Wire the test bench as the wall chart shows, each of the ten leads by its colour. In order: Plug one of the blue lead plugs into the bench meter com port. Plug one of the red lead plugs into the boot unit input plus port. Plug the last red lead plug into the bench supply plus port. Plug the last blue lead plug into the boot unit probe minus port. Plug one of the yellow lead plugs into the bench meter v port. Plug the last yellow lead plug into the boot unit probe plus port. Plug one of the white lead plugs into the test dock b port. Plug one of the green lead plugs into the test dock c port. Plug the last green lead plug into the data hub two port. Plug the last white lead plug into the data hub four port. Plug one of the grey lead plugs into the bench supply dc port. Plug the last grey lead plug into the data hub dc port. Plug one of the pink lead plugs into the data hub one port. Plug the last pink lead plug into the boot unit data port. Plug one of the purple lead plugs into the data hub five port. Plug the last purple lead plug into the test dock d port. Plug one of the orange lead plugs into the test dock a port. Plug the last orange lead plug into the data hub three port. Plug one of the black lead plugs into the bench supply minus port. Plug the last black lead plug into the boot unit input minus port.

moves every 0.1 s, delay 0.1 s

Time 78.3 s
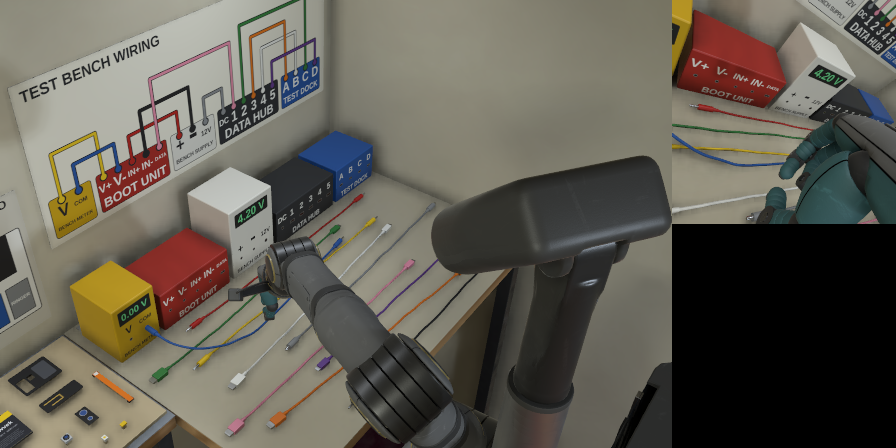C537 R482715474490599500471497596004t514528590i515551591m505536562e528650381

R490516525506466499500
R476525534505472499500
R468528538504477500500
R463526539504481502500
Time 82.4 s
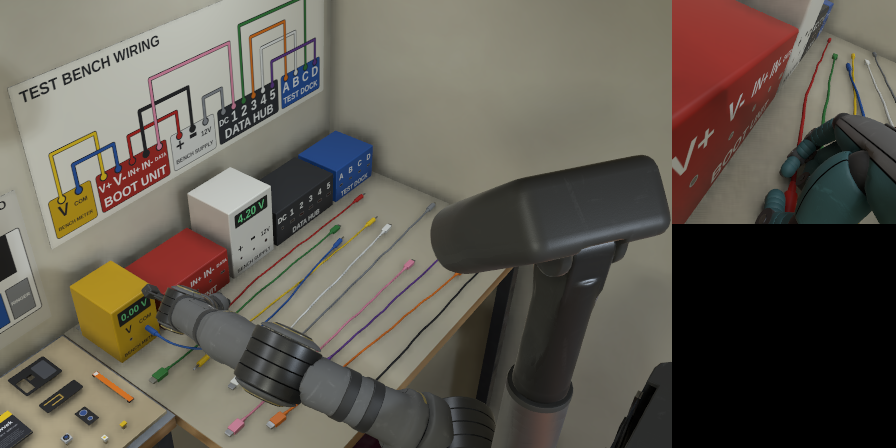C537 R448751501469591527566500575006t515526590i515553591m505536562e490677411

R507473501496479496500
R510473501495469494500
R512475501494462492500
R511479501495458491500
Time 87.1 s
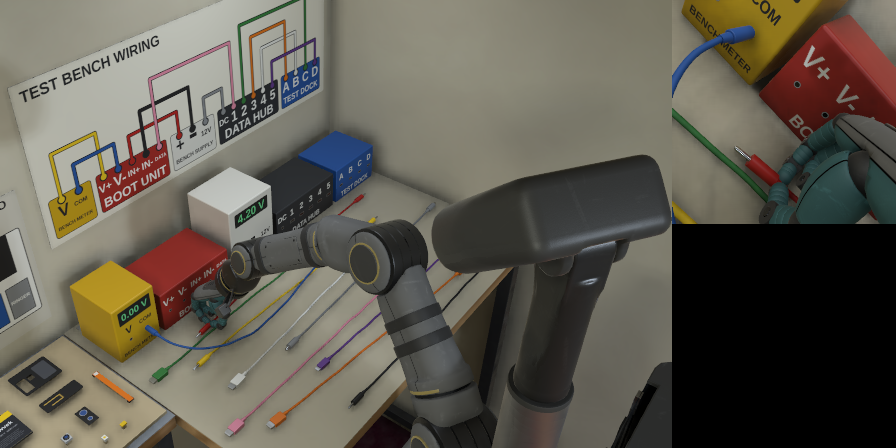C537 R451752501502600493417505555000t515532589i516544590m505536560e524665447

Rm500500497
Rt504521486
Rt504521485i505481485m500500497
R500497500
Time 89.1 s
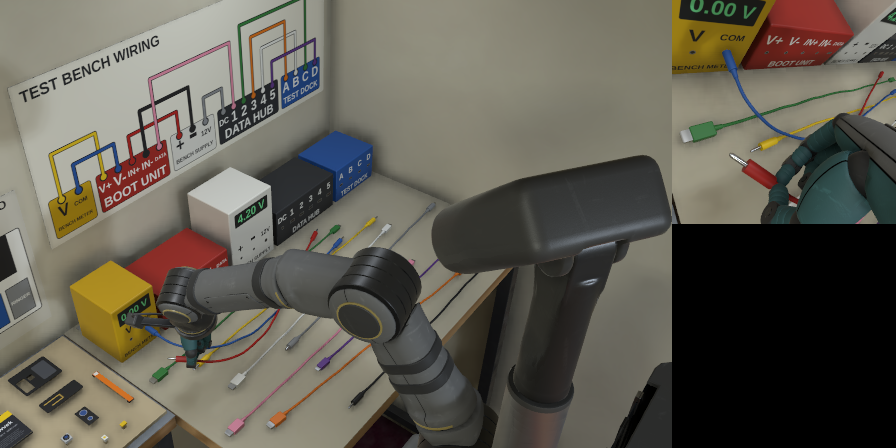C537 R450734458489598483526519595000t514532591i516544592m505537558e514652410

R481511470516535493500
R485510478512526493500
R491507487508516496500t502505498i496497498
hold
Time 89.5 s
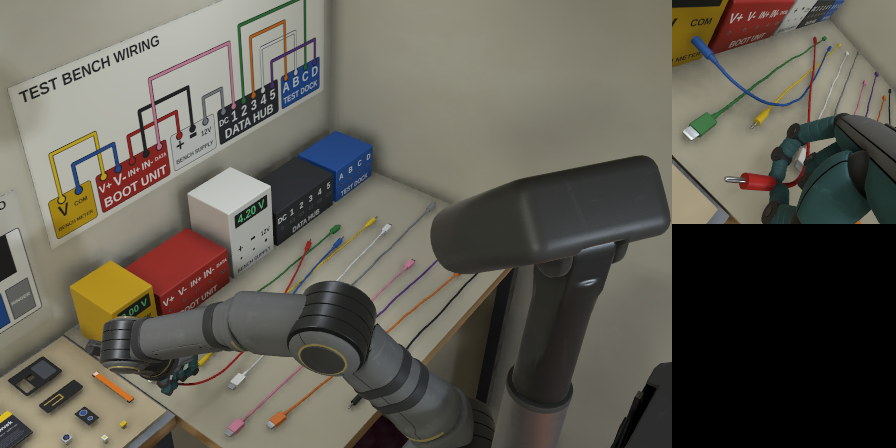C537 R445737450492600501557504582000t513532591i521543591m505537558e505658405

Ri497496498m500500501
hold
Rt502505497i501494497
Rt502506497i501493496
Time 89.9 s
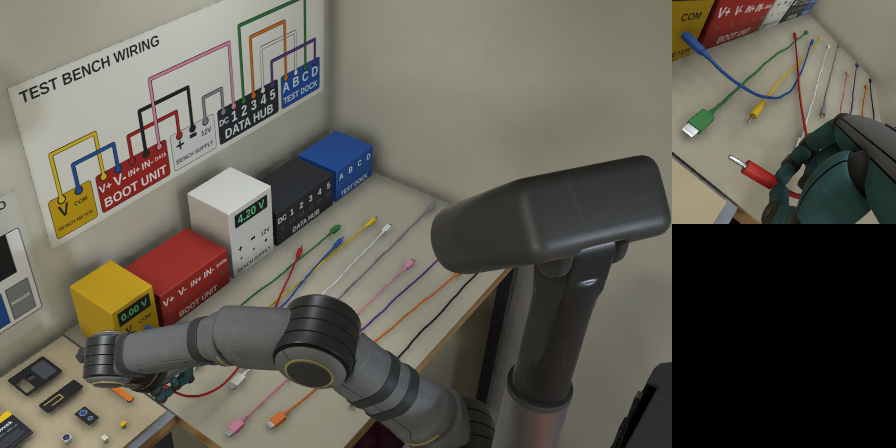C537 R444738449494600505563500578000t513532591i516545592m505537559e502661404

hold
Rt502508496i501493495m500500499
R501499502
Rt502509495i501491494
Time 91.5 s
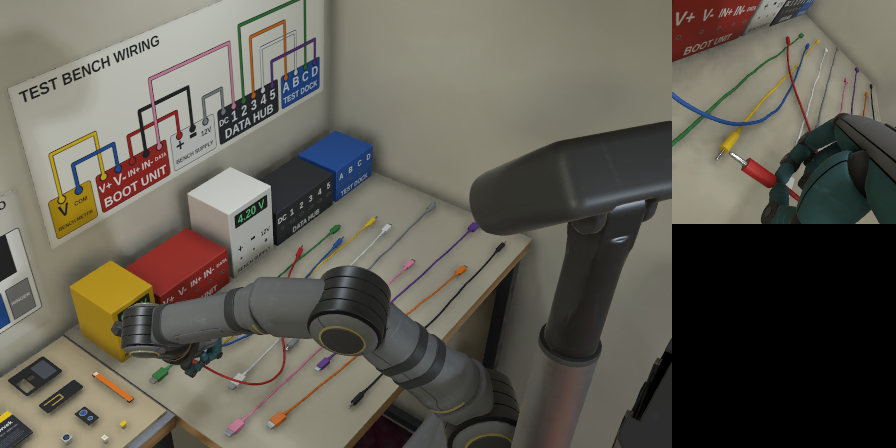C537 R457738467494600504563500578000t514532591i517544592m505537558e517661425

Rt502508496i502492495 B500439499
B500446499
Rt502509495i502491494 B500457500
B500472500
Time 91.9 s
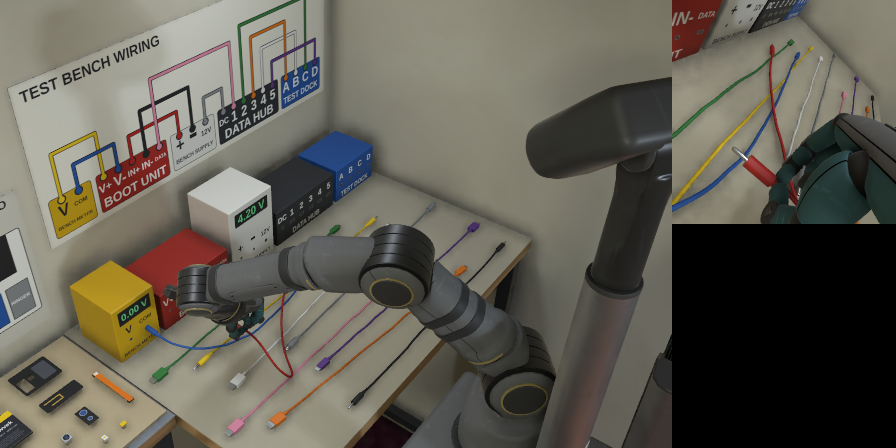C537 R470738484494600504563500578000t514532591i516544592m505537558e528661439

Rt502511494i502490493m500500499 B501487500
B510497500
Rt502512494i502489493 B523501500
B534501500
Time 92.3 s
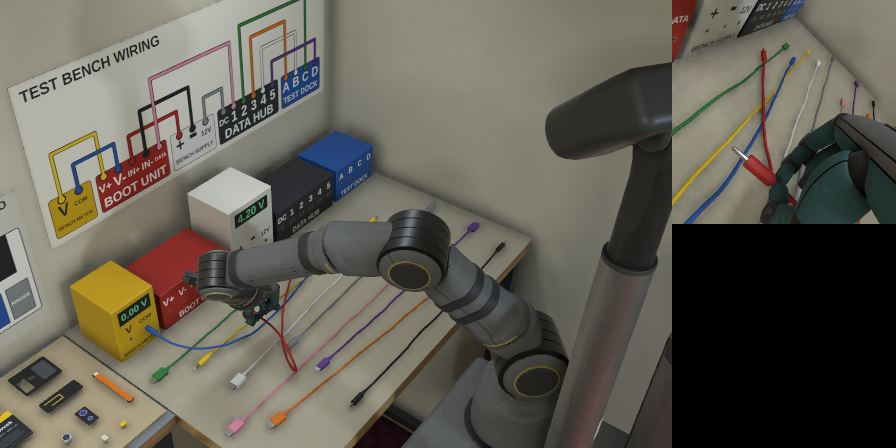C537 R473737491494600505563500578000t514532591i516544592m505537557e529661447

Rt502513493i502488492m500500499 B534500500
B523500500
Rt503514492i503487491m500500499
hold
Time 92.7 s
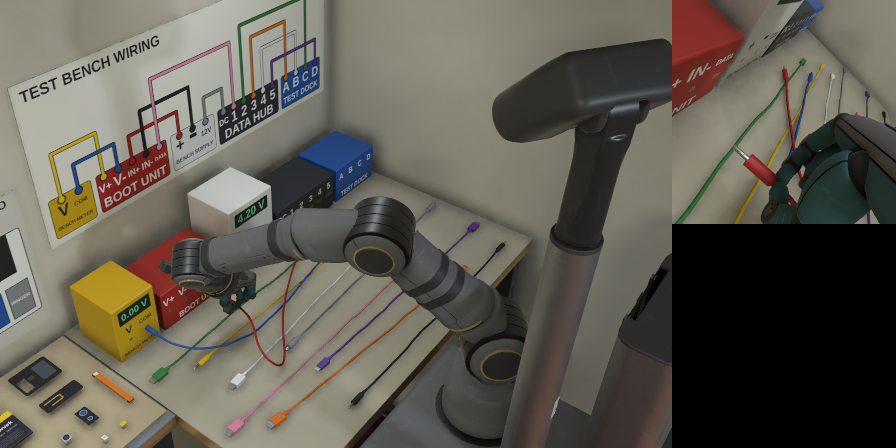C537 R463738499495600504563500578000t514533591i516544592m506537557e522661453

Rt503515491i503486490m500500499
hold
Rt503516490i504485489
hold
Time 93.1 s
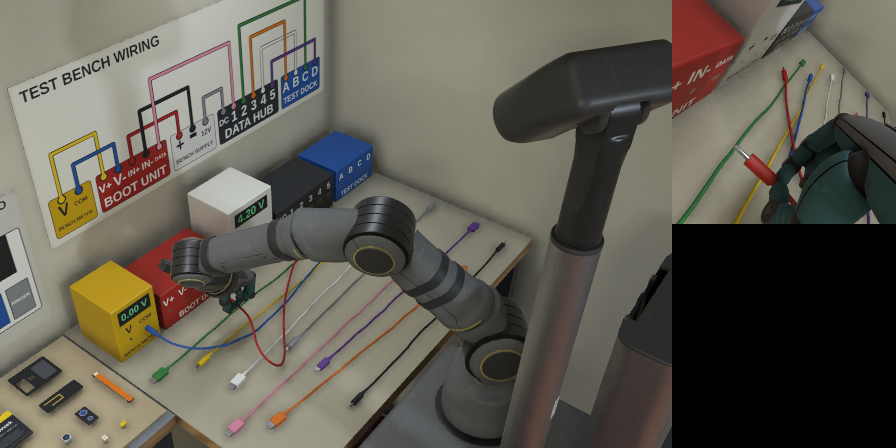C537 R464738498494600504563500578000t514533591i516544592m506537556e522661453

Rt503517489i504484488m500500499
hold
Rt503518488i504483487
hold
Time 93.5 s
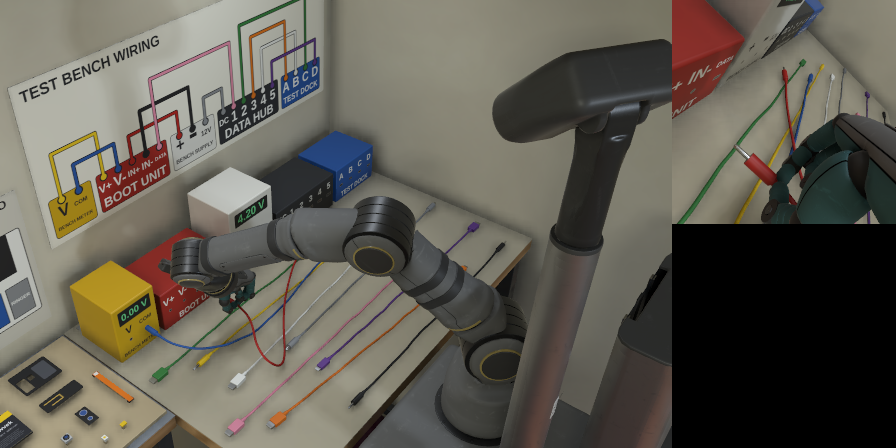C537 R464738498494600504563500578000t514533591i516544592m506537555e522661453

Rt504518487i505482486m500501499
hold
Rt504519486i505481484
hold
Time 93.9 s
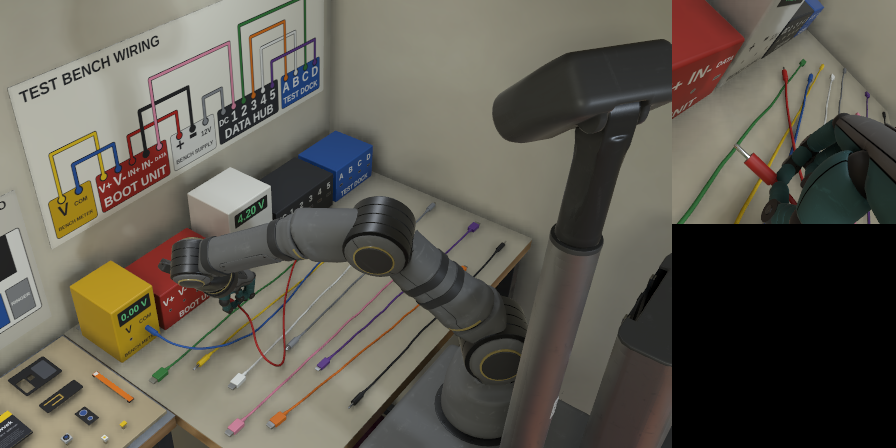C537 R464738498494600504563500578000t514533591i516544592m506538554e522661453

R497502503500499500500t504520486m500500499
R491506508500498500500
R483511513500497500500
R476515518499496500500
R476514519
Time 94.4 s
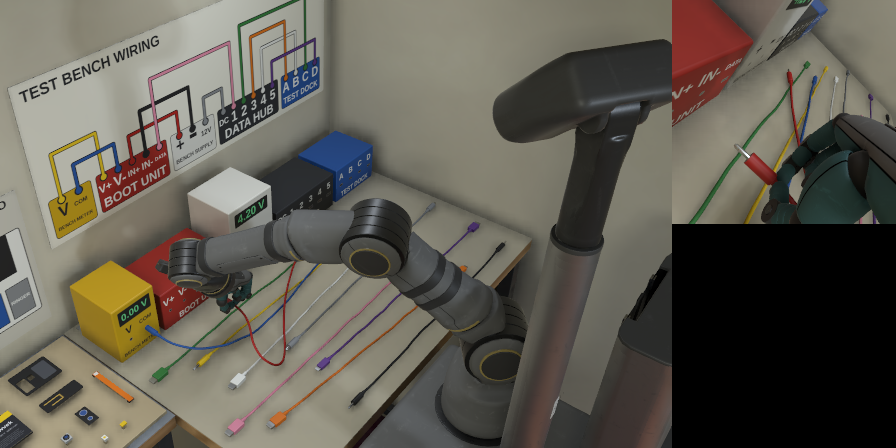C537 R462739499494600504562500579000t514533591i516544592m506538553e520663454

R479510517500497500500t504522483i505479481
R485505513t505523482i506478480
R490502509
R493500507
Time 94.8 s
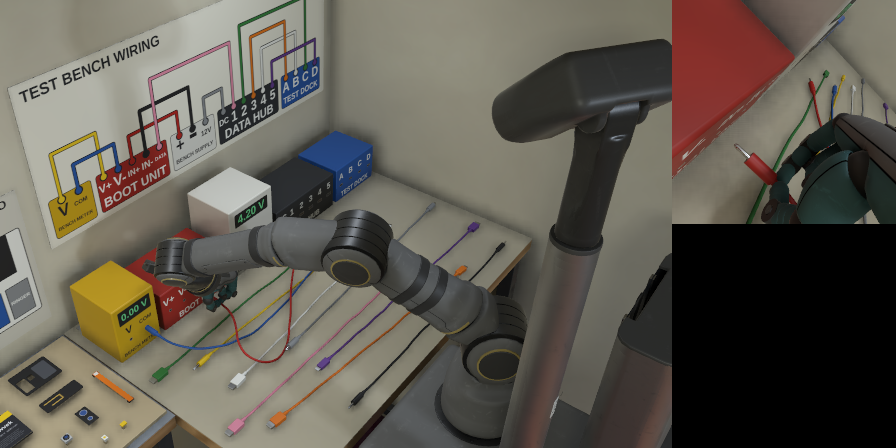C537 R454743505495600504559500581000t514533591i516544592m506538553e514670457

R495500505
R496500504
R496499504
R496499504
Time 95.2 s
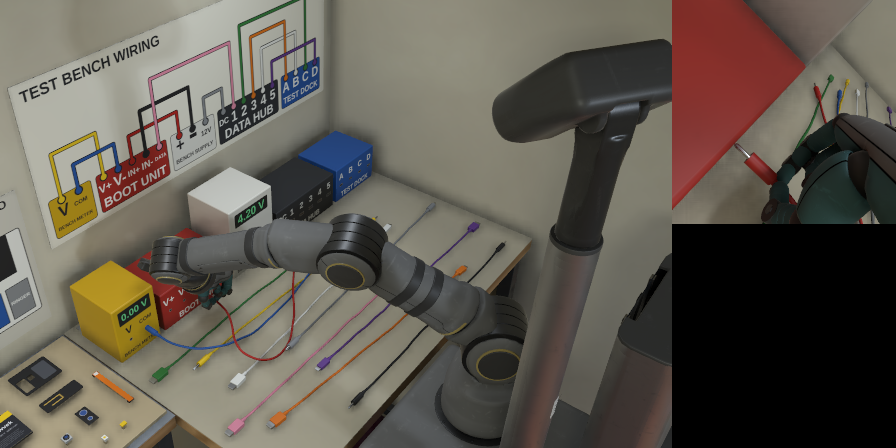C537 R453743506495600504559500581000t514533591i516544592m506538553e513672458

R496500504
hold
hold
hold
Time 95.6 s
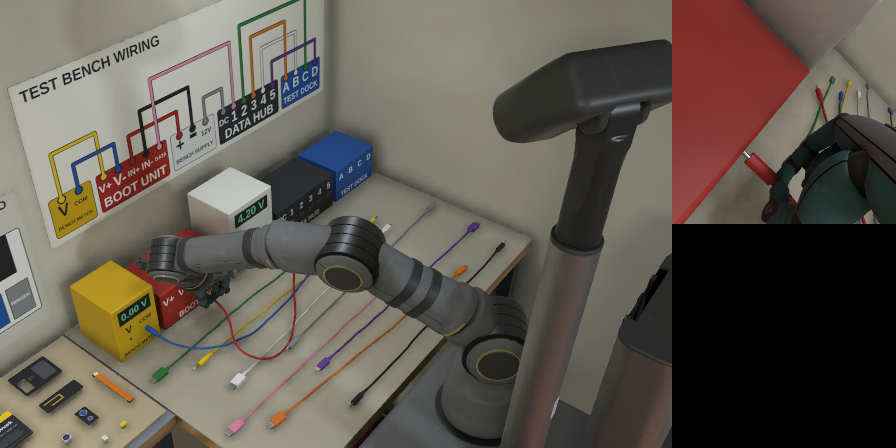C537 R452743507495600504559500581000t514533591i516544592m506538553e512673458

hold
R496499502500504500500
R494499502500507500500
R492499504500507500500
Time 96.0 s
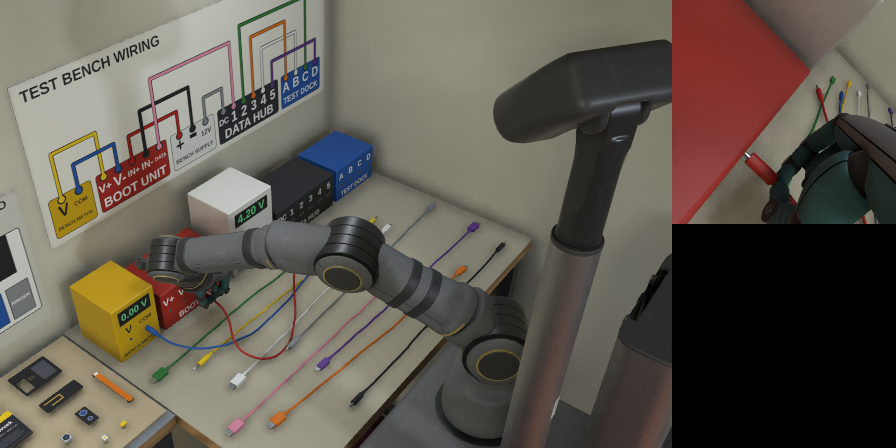C537 R452743507495600504559500581000t514533591i516544592m506538553e512673458

R493500504
R493500505
R492500506
R491500507
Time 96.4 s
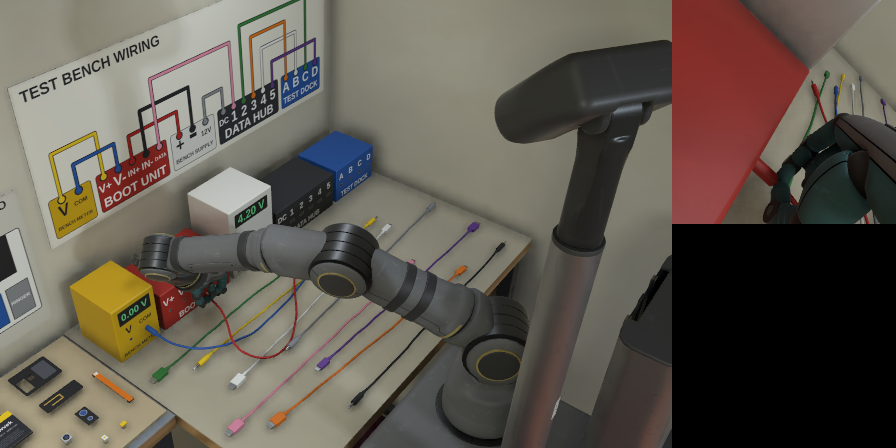C537 R450743507495600504564500577000t513533590i516544592m506538553e510677460

R490500507
hold
hold
R497500503500498501500
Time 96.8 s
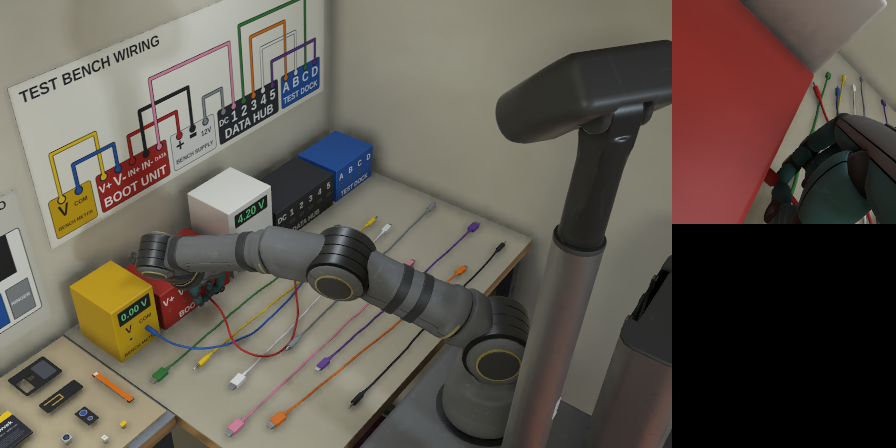C537 R449743508495600504565500576000t513534590i516545592m506538553e509679460

R500500502500496501500
R503500501500494500500
R505500500499494500500
R504500500499495500500
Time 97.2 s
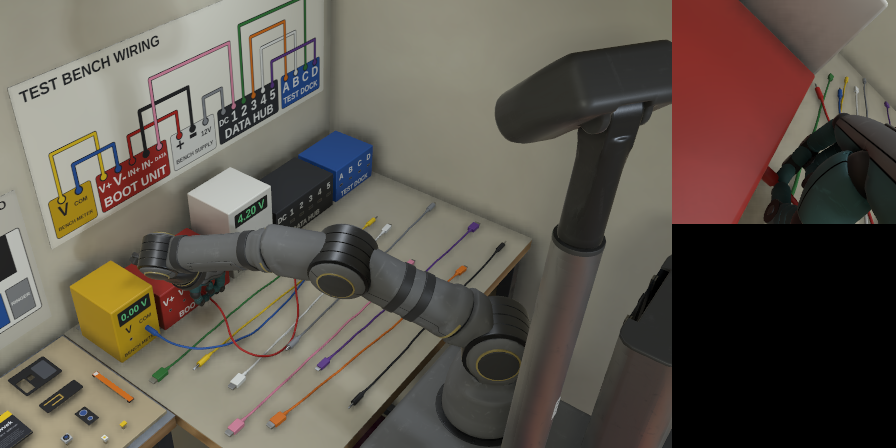C537 R449743508494600504562500578000t513534590i516545592m506538553e510677460

hold
hold
hold
hold
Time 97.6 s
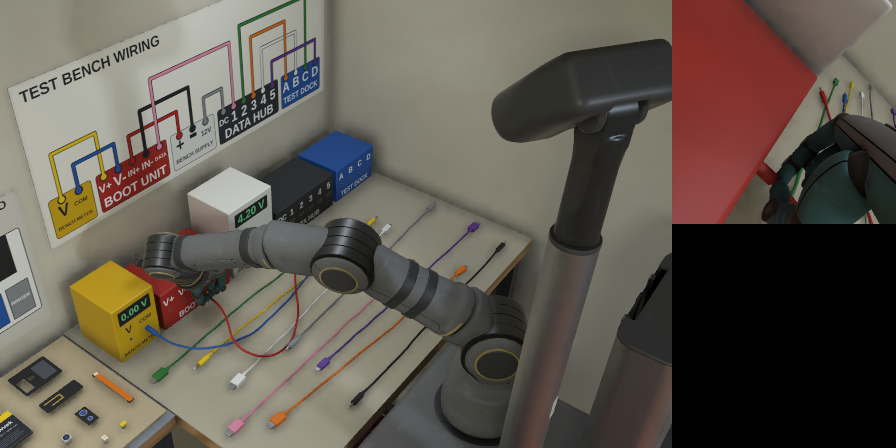C537 R450743508494600503559501581000t514533591i516544592m506538553e511675459

hold
Rt503517487i504484486m500500502
Rt501505496i501496495m500499503
Rt500496499i499506499m500499508
Rt500494500i499507500m500499505
R502499500t500494501i499507501
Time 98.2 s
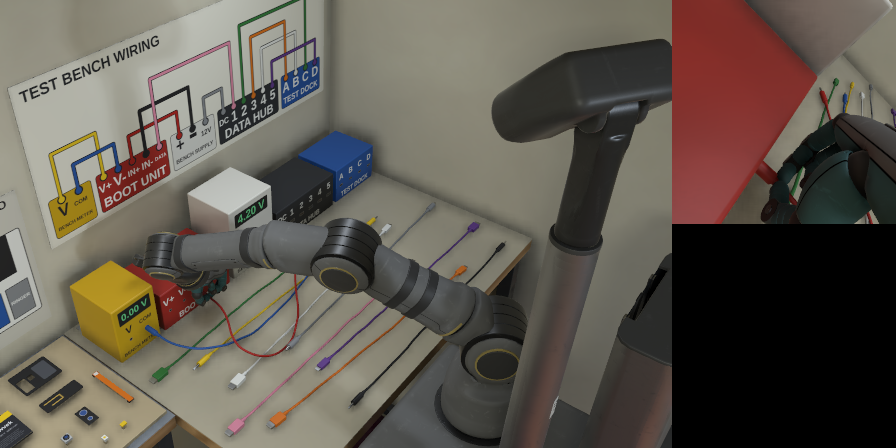C537 R450743508494600503559501581000t515533590i516546591m506537557e511675459

Ri499503501m500500502
Rt500499500
Ri500499500
R501498500m500500502
R501496500
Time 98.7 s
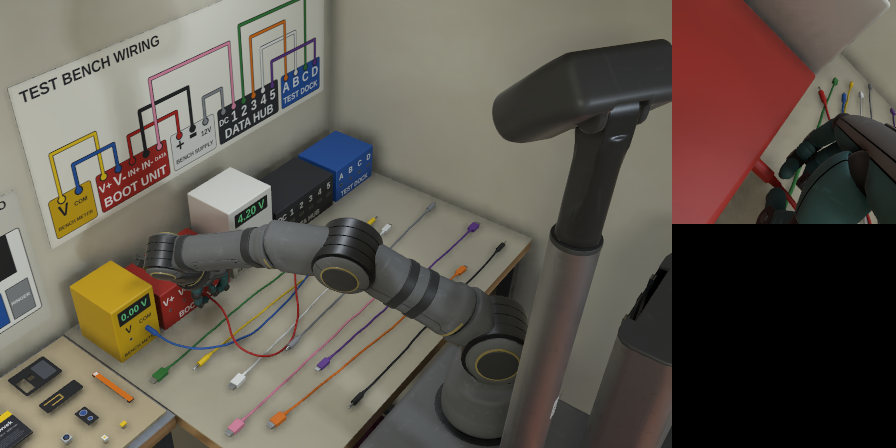C537 R450743508494600503559501581004t514527590i515551592m506536561e511674459

R504488498
R508480497
R522474496501503501500
R538473497501507503500
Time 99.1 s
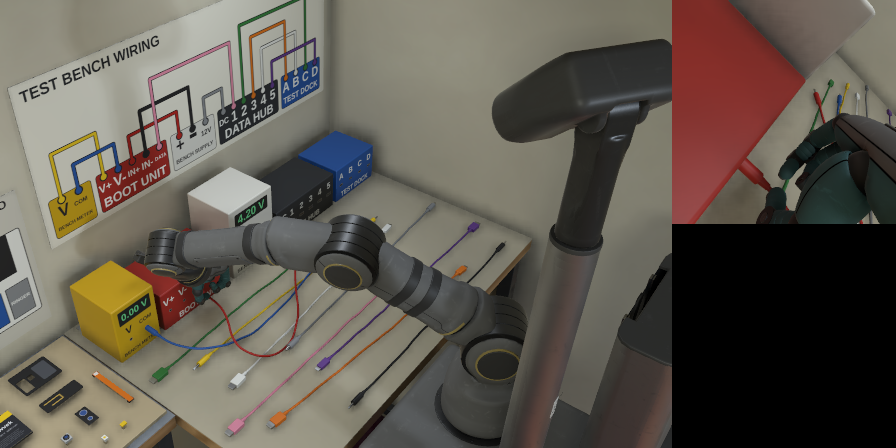C537 R452738507494600504559501581004t514527590i515551592m506536563e513671458

R557476501502512505500
R570482507503516507500
R576489519504521508500
R575498530505524509500
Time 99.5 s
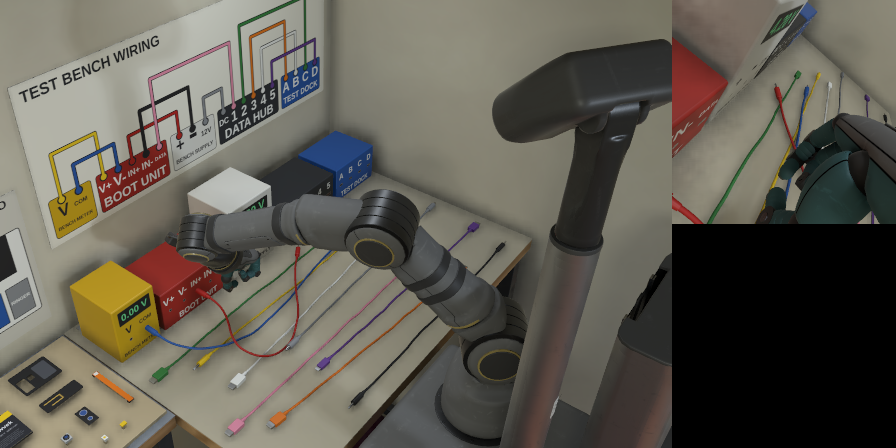C537 R470732509488599508570503571004t514527590i515551592m506536563e526657456

R564508544505526510500
R550517555506526510500
R533521556506523508500
R520521550505518506500
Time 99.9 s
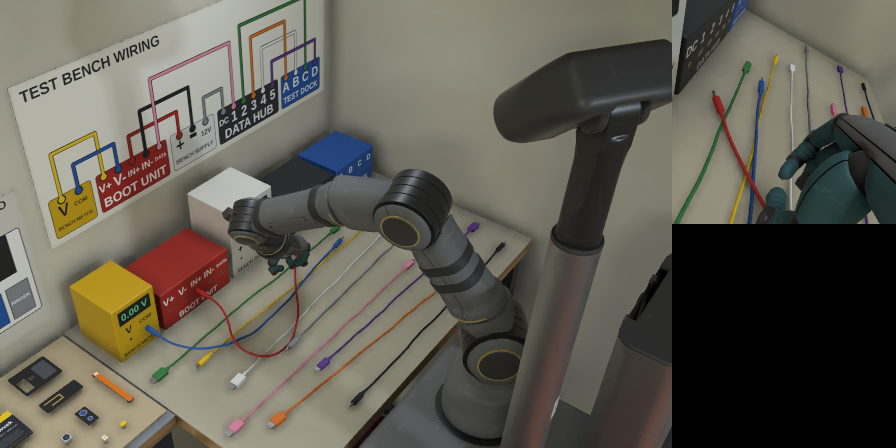C537 R486735521481597516584507553004t514527590i515551592m506536563e532653457

R510515535504512504500
hold
hold
hold
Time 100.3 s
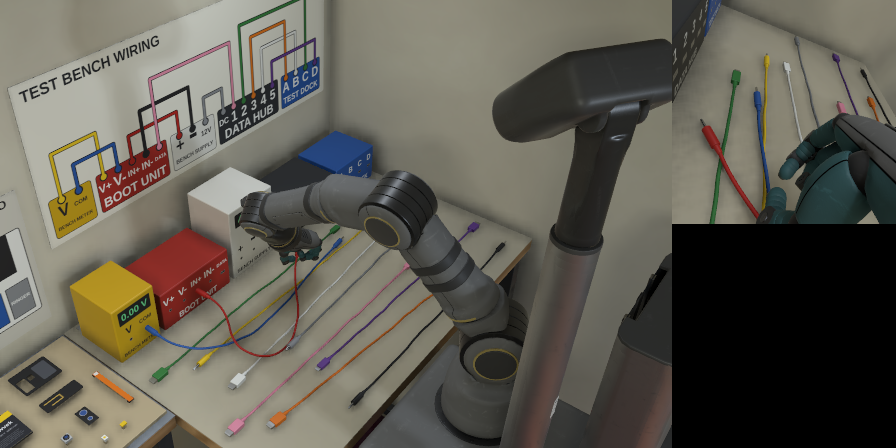C537 R489739532480595523590509542004t514527590i515551592m506536563e528656462

hold
hold
R498507505t500501501i500499500
R497514509t500502499i500497498m500500499
R495523512t500501500i500499499m499500500
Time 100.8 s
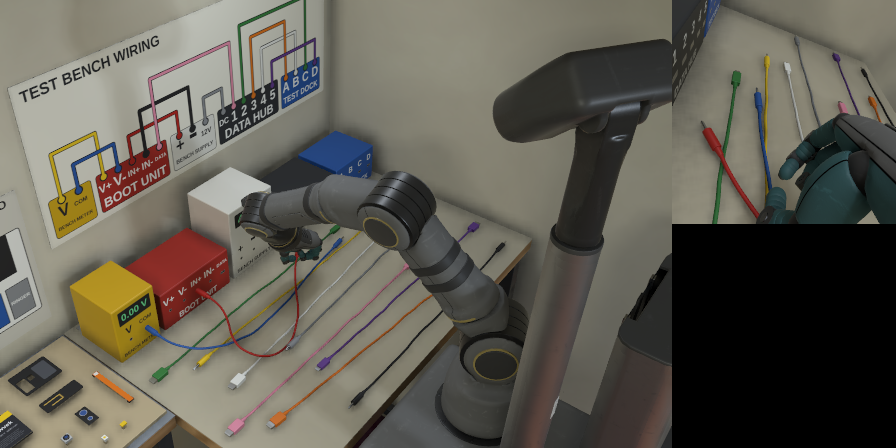C537 R489740533480595523590509542003t515528590i515551592m506536563e528657462

R495527513
R497527510i500501501
R498524506
R499520503
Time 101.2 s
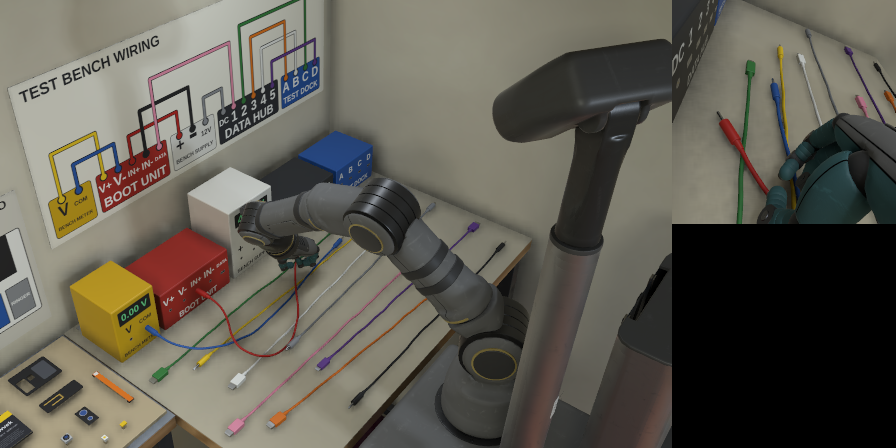C537 R488749536480595523590509542002t515529590i515550592m505536562e522662465

R500515501
hold
R501505500
hold
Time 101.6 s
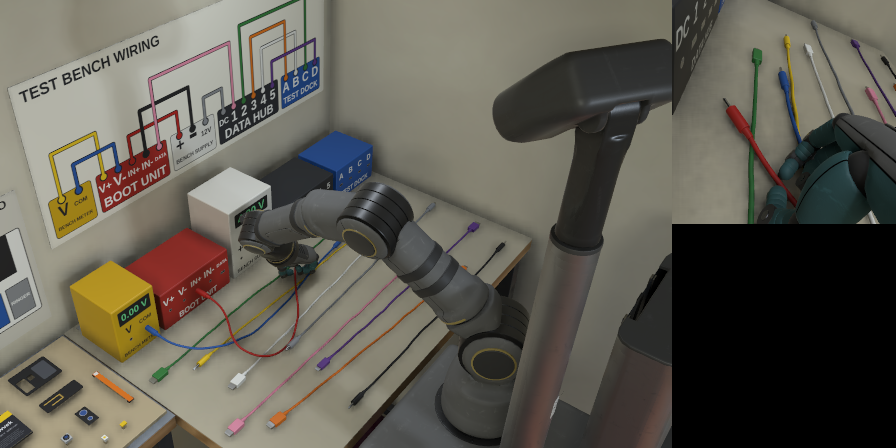C537 R488752537480595523590509542002t515529590i515550591m505536562e521664466

hold
R500502500i499501501
Rm501500500
Rt500502500i500499501
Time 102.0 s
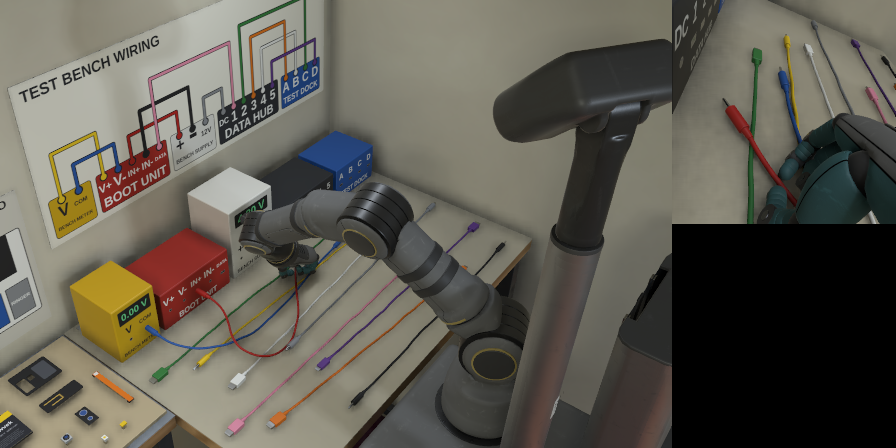C537 R488752537480595523590509542002t515529590i515550591m505536562e521664466

Rt500505500i500496501
hold
Rt500504500i500496501
Rt500504500i500496500
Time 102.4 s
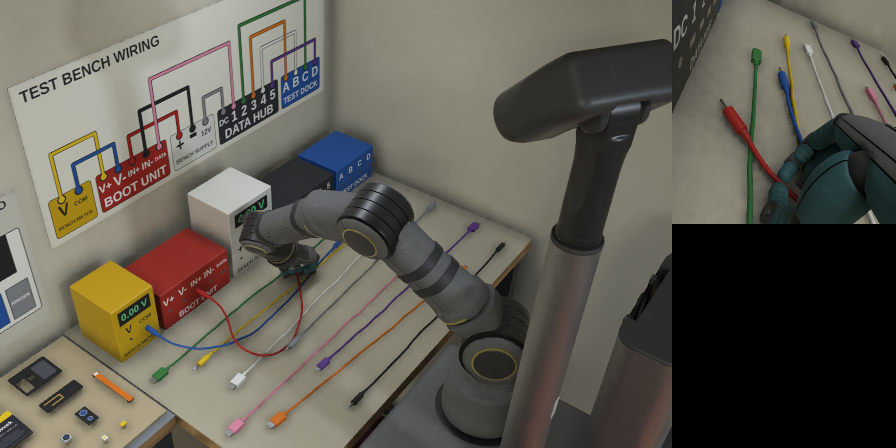C537 R488752537480595523590509542000t514532591i516547591m506536562e521664466

Ri500496500
Rt500500499i500499500
Rt502509494i502491494m499500499
Rt503518488i504483488m500500497
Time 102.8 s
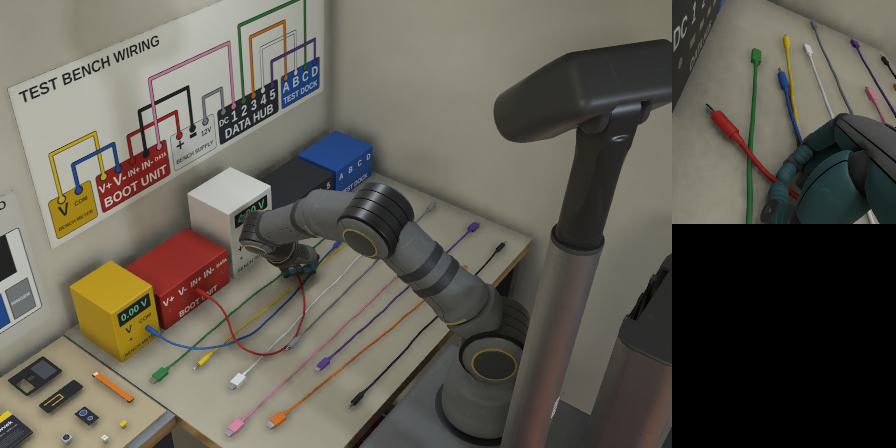C537 R488752537480595523590509542000t515533591i516546591m506536562e521664466

Rt504523482i505479483
Rm500500497
Rm500500497
R500500500t504522483
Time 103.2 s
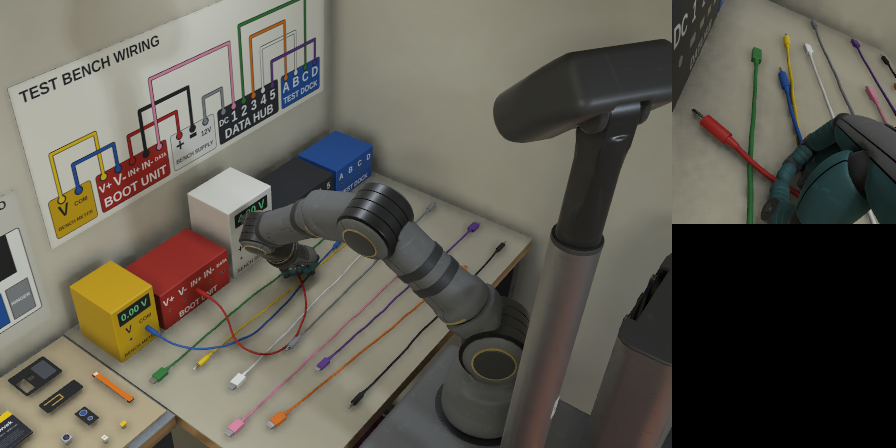C537 R488752537480595523590509542000t515534590i516545591m506537559e521664466

R500496500m500500497
R501491499
R506486495499497499500m500500497
R514483488499494498500t503519486i504482487
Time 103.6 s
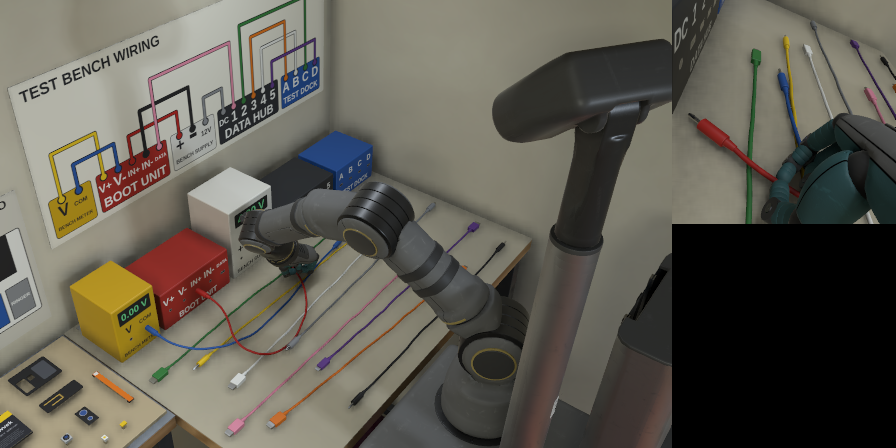C537 R488751536480595523590509542000t515534590i516545591m506537556e521663465

R525484478498490497500t502516490i503485491m500500498
R534488470498487497500t502512493i502489493m500500498
R537495467497486496500t502514491i503487491m500501498
R536502468497487496500t502517489i503485489
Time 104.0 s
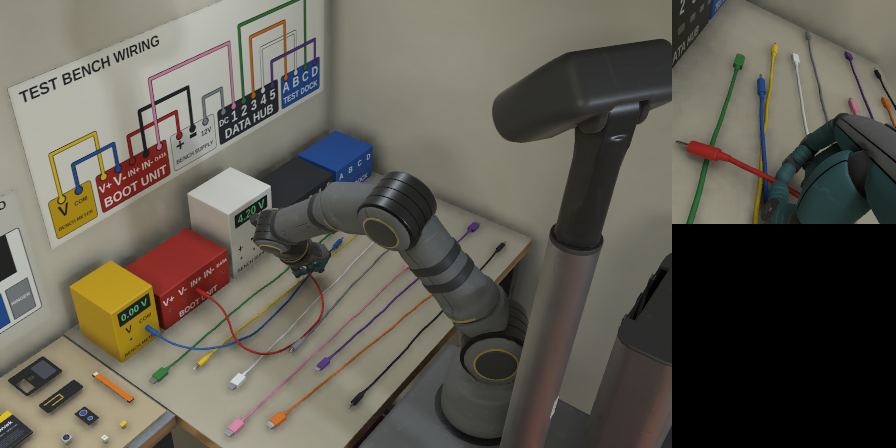C537 R495747530480596520586507551000t515533591i516545592m506537553e528656461

R532509472498488496500t503519487i504483487
R527512476498490497500t504521485i505481485
R518510483t504522483i505480483
Rt504523482i505479482
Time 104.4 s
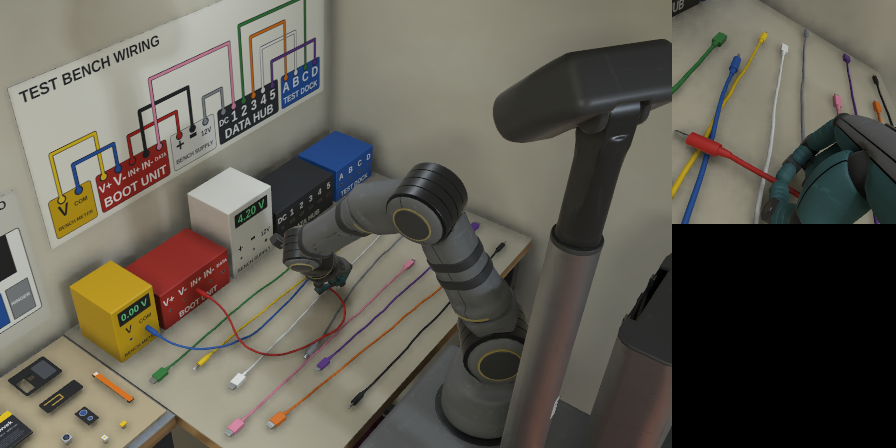C537 R505749521481597515579506561000t515534591i516545591m506538552e537650457

R504503497
Rt504520486i505482486
Rt503516489i503485489m500501499
Rt502512493i502488493
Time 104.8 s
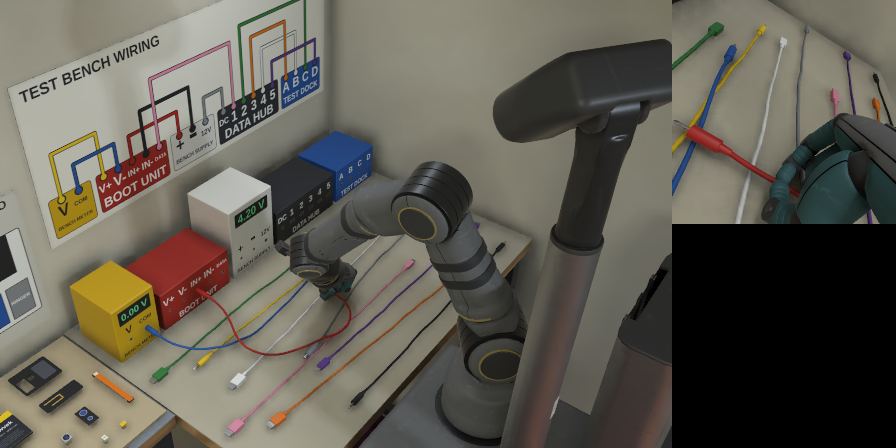C537 R506750519482597514578506562000t514534591i516545591m506538552e538649457

Ri502489493
Rt502510494i502491494m500499501
Rt500504497i500497497m500498505
Rt500497499i499504499m500499506
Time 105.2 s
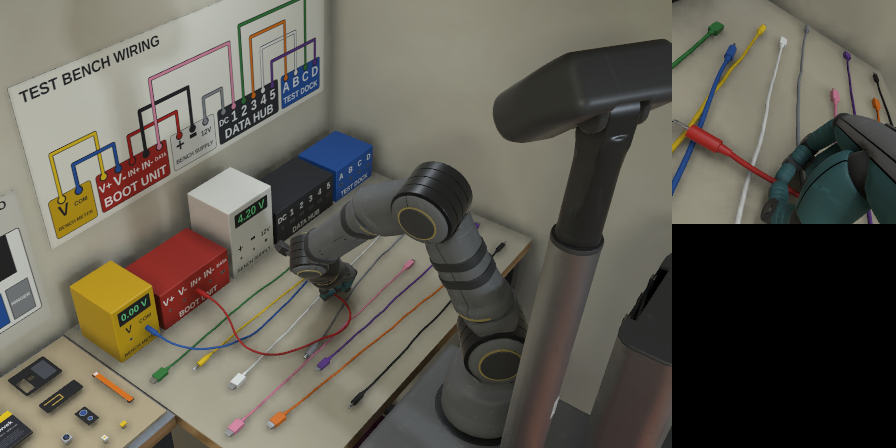C537 R506750519482597514578506562000t514533591i516545592m506538552e538649457

Rt500495500i499506500m500499509
Rt500494500i499506500
hold
Rt500498500i500501500
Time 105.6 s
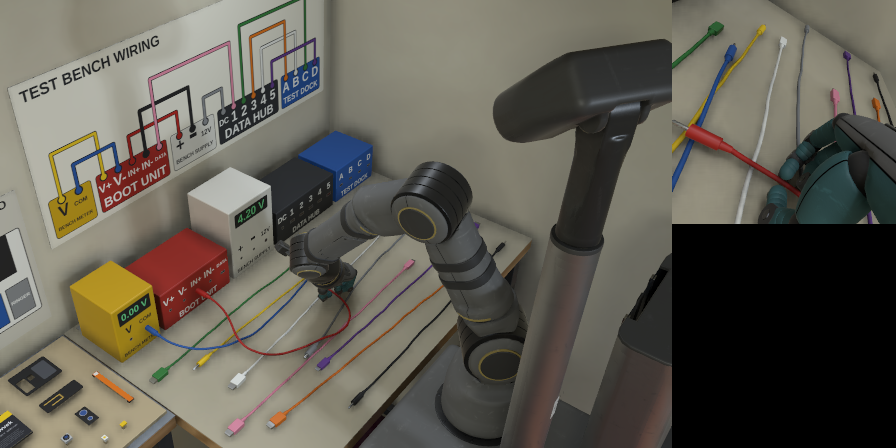C537 R506750519482597514578506562004t514528590i515552591m506536561e538649457

hold
R501497500i500499500
R503492499
R504482498500499499500
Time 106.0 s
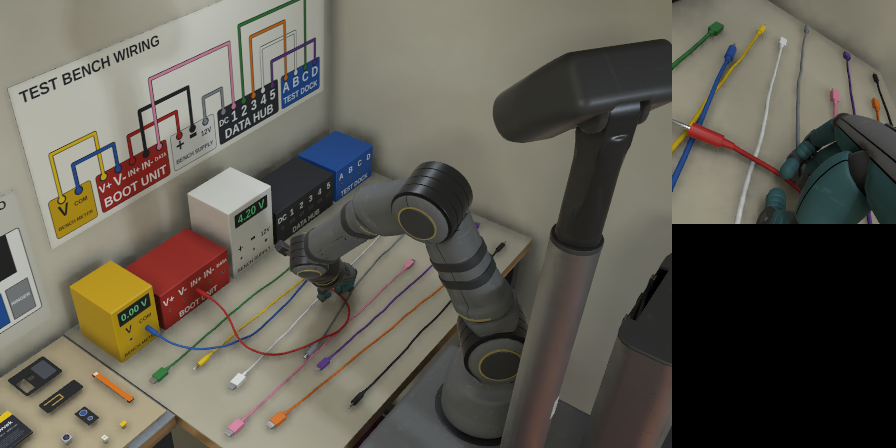C537 R506750519482597514578506562004t514527590i515552591m506536562e538649457

R504471499499498499500
R497468509495493495500
R485473525489487490500
R481483530487485488500
